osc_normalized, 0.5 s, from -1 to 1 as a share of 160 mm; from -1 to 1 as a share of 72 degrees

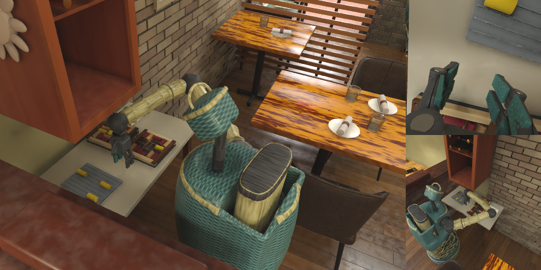R 565 -8 77, -1 -1 -100, 100 9 -1, 59. Base. Camera -338 755 1202, 40 -66 -64, -83 -55 5

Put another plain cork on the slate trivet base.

[0.178, 0.809, -0.022, 0.002, -0.001, -0.007, -0.06, 0.000, 0.000, 0.000]
